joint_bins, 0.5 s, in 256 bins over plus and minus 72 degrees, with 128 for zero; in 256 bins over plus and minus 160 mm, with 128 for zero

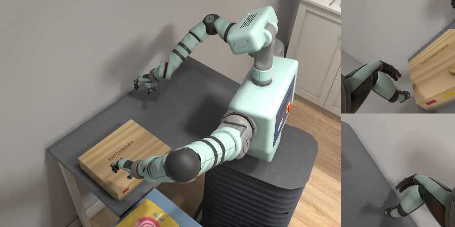R joints 92 41 -103 91 56 -63 116, 598 -94 99, 13 0 -99, 99 0 13, 53, tips 12 6 105, 18 72 105, 3 73 106. L joints -5 125 -30 138 -9 -39 145, 387 393 175, 31 0 -95, -95 0 -31, 39, tips 13 -13 104, 18 -65 105, 3 -65 105. Torso joints 255. Base. Camera -154 1012 1332, 33 -61 -72, -88 -47 -1

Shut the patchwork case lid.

done
